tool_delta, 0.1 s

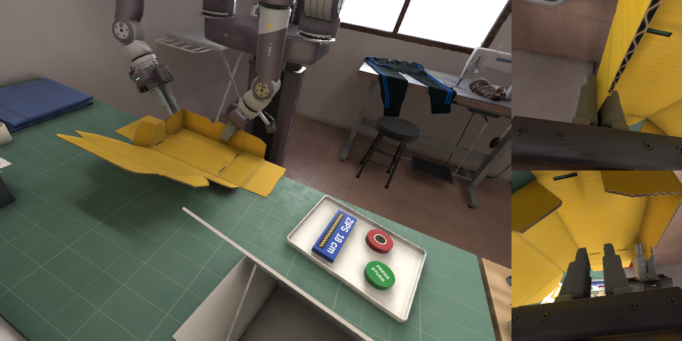R -209 358 701, 49 83 -26, 45 2 89, 20. L -43 435 724, -45 87 22, -45 -1 -89, 8. Base. Camera 1233, 7 62 78, 99 -12 0

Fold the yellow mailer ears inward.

R492486508498498502500 L500500500501500500499 B500500500
